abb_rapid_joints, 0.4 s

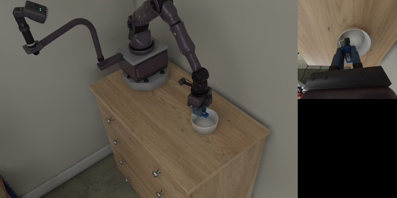R joints 7 47 5 95 -6 39 -13, 444 -30 100, 0 0 -100, -23 97 0, 23. Camera 1063 -606 969, -64 36 -68, 58 81 -11
MoveAbsJ [7.1,47.1,4.6,94.6,-5.8,38.8,-13.0], vmax, fine, tool0;
g_MoveTo 22.8;

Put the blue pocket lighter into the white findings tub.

MoveAbsJ [4.4,50.1,4.4,92.3,-5.7,37.9,-10.6], vmax, fine, tool0;
g_MoveTo 13.0;
